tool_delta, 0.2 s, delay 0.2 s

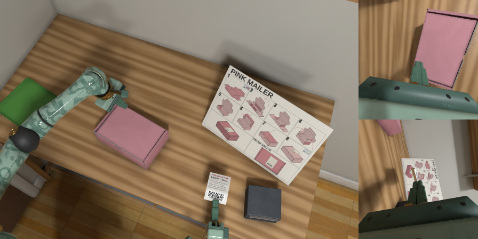R 118 1138 252, 9 5 99, 1 -100 5, 0. L -215 1116 620, 35 93 8, -50 26 -83, 0. Base. Camera 2100, 0 89 45, 100 0 0

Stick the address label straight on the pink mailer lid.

R535501510501497500500 L500500500 B500500500
